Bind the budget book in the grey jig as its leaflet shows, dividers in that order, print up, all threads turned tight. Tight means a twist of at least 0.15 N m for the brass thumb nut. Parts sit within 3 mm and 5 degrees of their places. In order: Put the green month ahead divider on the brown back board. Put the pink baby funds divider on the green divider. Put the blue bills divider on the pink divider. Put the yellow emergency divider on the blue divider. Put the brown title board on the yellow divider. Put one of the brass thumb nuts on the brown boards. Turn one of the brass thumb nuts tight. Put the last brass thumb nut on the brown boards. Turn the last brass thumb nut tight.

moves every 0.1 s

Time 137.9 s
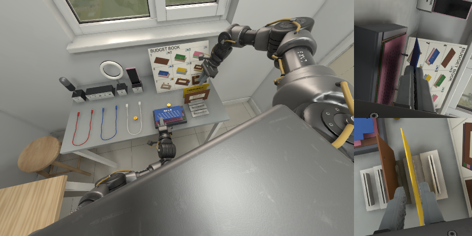C560 R534645399458590488473500596022e589556354 L475665343477520595496402520002e439635248

Le501498505
L500500500
hold
hold
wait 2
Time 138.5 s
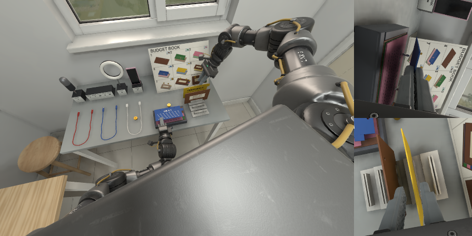C560 R534645399458590488473500596022e589556355 L475665343477520595496402520002e439635249

Le498496508
Le497493513
R498503500 L500500501
R496508499501500500500 L500502500
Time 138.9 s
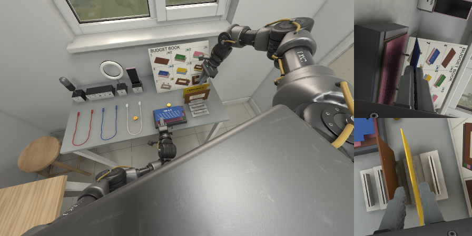C560 R534646399458590488473500596022e589557355 L475665343477520595496402520002e438633252

R492516497 L500503500
R489522495 L500505500499499500500
R489522496 L500506500e504499502
R491518497 L500508500e503498503
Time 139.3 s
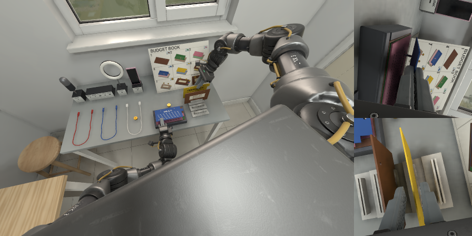C560 R530653398458590489473499596022e587561355 L475668343477521595495402521002e439633252

R495511499 L500507500e501497504
L500506500e501498504
Le501498503
L500502500
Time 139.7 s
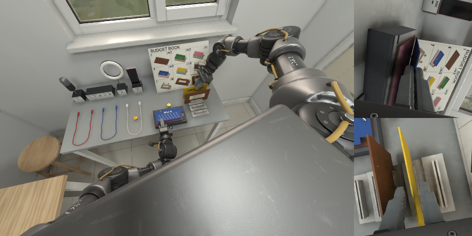C560 R530655397458590489473499596022e585563355 L475670343476521595495402520002e440632254

hold
hold
hold
R499500500500500499478 L500500499500500500518
hold
